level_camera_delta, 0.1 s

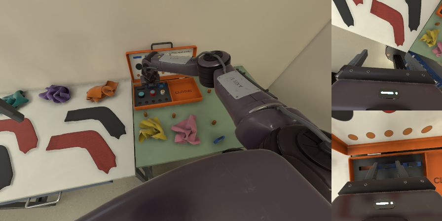R -98 589 629, -9 87 49, 98 0 18, 49. L -414 261 140, 1 100 0, 89 0 45, 110. Base. Head -26 54. Camera 638, 0 82 58, 100 0 0

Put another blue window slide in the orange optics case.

R501505500500500500497 L500500500 B500500500
